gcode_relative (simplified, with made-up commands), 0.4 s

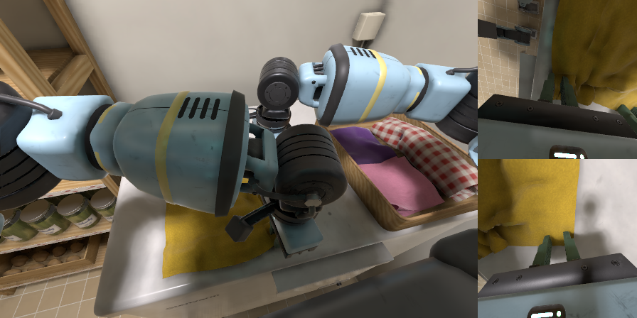R 509 -171 19, 1 1 -100, 100 -1 1, 25. L 326 -128 19, 0 0 -100, 100 0 0, 14. Base. Camera 212 -21 391, 65 -18 -74, -26 -96 0

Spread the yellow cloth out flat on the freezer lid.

T1 G91 G1 X0.0 Y-0.4 Z-1.3 A0.1 B0.2 C0.0 S24.6
T2 G91 G1 X0.2 Y0.6 Z-1.9
